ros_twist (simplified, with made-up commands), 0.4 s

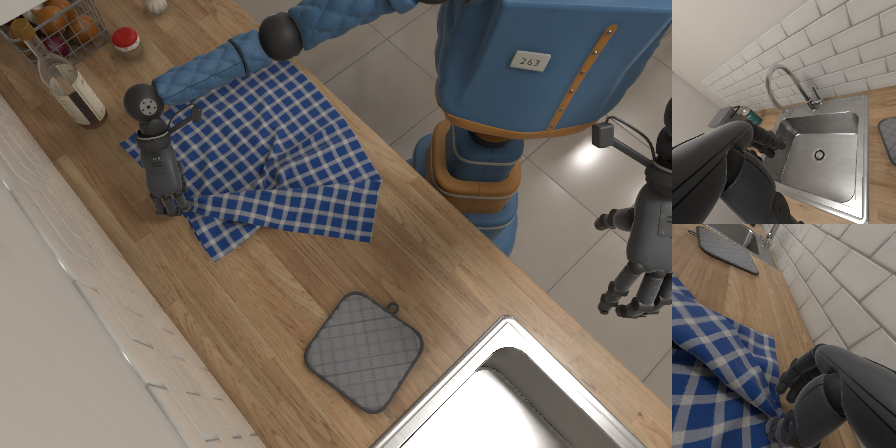R 351 -740 36, 1 0 -100, 98 17 1, 29, tips 17 24 124, 26 70 124, 6 70 125, -15 70 121. L 563 -27 365, 1 0 -100, -100 0 -1, 96, tips 17 13 122, 29 -105 124, 6 -107 125, -18 -107 121. Camera 784 -379 990, -38 -2 -92, -6 100 0

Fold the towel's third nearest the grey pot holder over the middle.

right_twist: {linear: {x: 0.005, y: 0.023, z: 0.100}, angular: {x: 0.00, y: 0.00, z: 0.02}}
right_gripper: {position: 0.036}
right_thumb: {thumb_x: 0.000, thumb_y: -0.008, thumb_z: 0.000}
right_index: {index_x: -0.001, index_y: 0.009, index_z: 0.000}
right_middle: {middle_x: 0.000, middle_y: 0.009, middle_z: 0.000}
right_ring: {ring_x: 0.001, ring_y: 0.009, ring_z: 0.000}
left_twist: {linear: {x: 0.000, y: 0.000, z: 0.000}, angular: {x: 0.00, y: 0.00, z: 0.00}}
left_gripper: {position: 0.096}
left_thumb: {thumb_x: 0.000, thumb_y: 0.000, thumb_z: 0.000}
left_index: {index_x: 0.000, index_y: 0.000, index_z: 0.000}
left_middle: {middle_x: 0.000, middle_y: 0.000, middle_z: 0.000}
left_ring: {ring_x: 0.000, ring_y: 0.000, ring_z: 0.000}
